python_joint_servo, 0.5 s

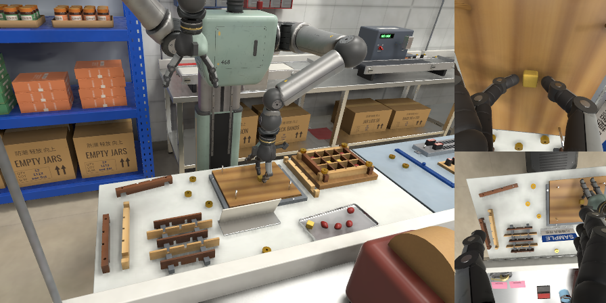R joints 158 42 -129 126 -78 53 69, 362 -239 427, -15 0 -99, 0 100 0, 126, tips 0 -74 145, 23 73 147, 0 73 147, -23 73 147. L joints 95 10 -123 112 -57 -4 11, 381 28 50, -4 -1 -100, 100 3 -4, 30, tips 0 25 145, 23 -99 132, 0 -23 147, -23 -99 132. Torso joints 783. Base. Camera 1255 -424 713, -82 29 -50, 31 95 4
right.servo_j([2.764, 0.740, -2.245, 2.194, -1.370, 0.928, 1.212])
right.gripper.move(0.126)
right.move_thumb(0.000, -0.074, 0.145)
right.move_index(0.023, 0.073, 0.147)
right.move_middle(0.000, 0.073, 0.147)
right.move_ring(-0.023, 0.073, 0.147)
left.servo_j([1.664, 0.167, -2.151, 1.951, -0.993, -0.078, 0.184])
left.gripper.move(0.030)
left.move_thumb(0.000, 0.025, 0.145)
left.move_index(0.023, -0.099, 0.132)
left.move_middle(0.000, -0.023, 0.147)
left.move_ring(-0.023, -0.099, 0.132)
torso.move(0.783)
base.move(0.000, 0.000, 0.000)

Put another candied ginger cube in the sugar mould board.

right.servo_j([2.709, 0.820, -2.327, 2.193, -1.364, 0.767, 1.204])
right.gripper.move(0.109)
right.move_thumb(0.000, -0.063, 0.145)
right.move_index(0.023, 0.061, 0.146)
right.move_middle(0.000, 0.061, 0.146)
right.move_ring(-0.023, 0.061, 0.146)
left.servo_j([1.723, 0.266, -2.083, 1.866, -1.037, 0.084, 0.358])
left.gripper.move(0.032)
left.move_index(0.023, -0.104, 0.128)
left.move_middle(0.000, -0.024, 0.147)
left.move_ring(-0.023, -0.104, 0.128)
torso.move(0.785)
